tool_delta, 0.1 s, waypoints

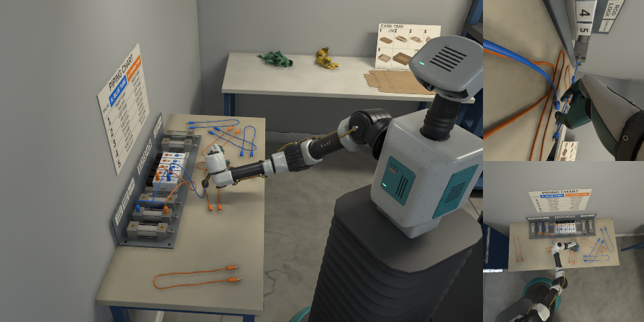R -58 983 1265, 55 61 57, -72 0 69, 13, tips 15 27 124, 15 67 126, 6 43 74, -10 40 66, -21 39 60. Base. Camera 1864, 1 61 79, 100 -2 0

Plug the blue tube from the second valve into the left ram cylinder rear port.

R509499508500500500501t500500500i500500500m500500499r500500500l500500500 B500501500
